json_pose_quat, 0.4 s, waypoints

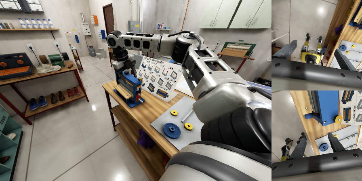R 490 -336 256, -11 -27 -96, -3 -96 27, 64. L 404 16 531, 0 0 -100, 0 -100 0, 110. Base. Head -40 34. Camera 108 -57 496, 63 -53 -56, -64 -77 0
{"right": {"position": [0.490, -0.336, 0.256], "rotation": [0.136, 0.989, -0.024, -0.053], "gripper": 0.064}, "left": {"position": [0.404, 0.016, 0.531], "rotation": [0.001, 1.000, 0.000, 0.000], "gripper": 0.110}, "base": [0.000, 0.000, 0.000], "head": [-0.698, 0.600]}

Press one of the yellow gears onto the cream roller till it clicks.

{"right": {"position": [0.387, -0.427, 0.189], "rotation": [0.067, 0.982, -0.043, -0.169]}, "left": {"position": [0.403, 0.016, 0.531], "rotation": [0.001, 1.000, 0.000, 0.001]}}
